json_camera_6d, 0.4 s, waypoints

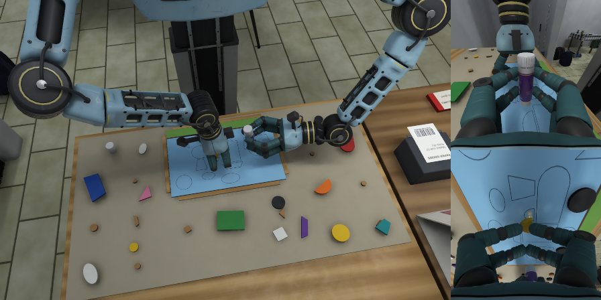R -11 17 887, 20 48 85, -13 -85 51, 7, tips 19 -11 108, 19 12 109, -19 6 108, -19 -7 108. L 67 -32 842, -98 9 17, 1 -86 51, 16, tips 18 16 130, 19 -16 130, -19 -16 130, -19 16 131. Base. Camera 805, -2 -50 -86
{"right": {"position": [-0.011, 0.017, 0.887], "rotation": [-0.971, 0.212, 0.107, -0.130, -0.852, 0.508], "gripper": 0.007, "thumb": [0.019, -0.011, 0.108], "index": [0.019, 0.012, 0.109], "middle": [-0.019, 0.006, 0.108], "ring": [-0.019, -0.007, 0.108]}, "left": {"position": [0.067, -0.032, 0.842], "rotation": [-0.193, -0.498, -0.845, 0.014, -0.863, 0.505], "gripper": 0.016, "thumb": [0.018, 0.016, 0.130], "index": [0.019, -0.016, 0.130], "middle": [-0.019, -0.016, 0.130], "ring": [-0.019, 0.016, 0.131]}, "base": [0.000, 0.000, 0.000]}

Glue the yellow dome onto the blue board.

{"right": {"position": [-0.010, 0.013, 0.892], "rotation": [-0.965, 0.241, 0.102, -0.159, -0.849, 0.504], "gripper": 0.000, "thumb": [0.019, -0.010, 0.108], "index": [0.019, 0.009, 0.107], "middle": [-0.019, 0.005, 0.107], "ring": [-0.019, -0.006, 0.107]}, "left": {"position": [0.067, -0.032, 0.842], "rotation": [-0.193, -0.498, -0.846, 0.013, -0.863, 0.505], "gripper": 0.001, "thumb": [0.019, -0.005, 0.121], "index": [0.019, 0.020, 0.106], "middle": [-0.019, 0.021, 0.106], "ring": [-0.019, -0.020, 0.108]}, "base": [0.000, 0.000, 0.000]}
